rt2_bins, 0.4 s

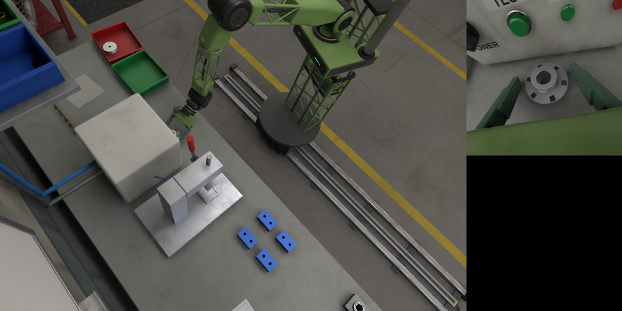R 984 198 16, 73 36 -58, 44 -90 0, 93. Base. Camera 1130 931 1354, -26 -35 -90, -92 39 11

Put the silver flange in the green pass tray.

0 128 128 128 128 128 128 128 128 128 128
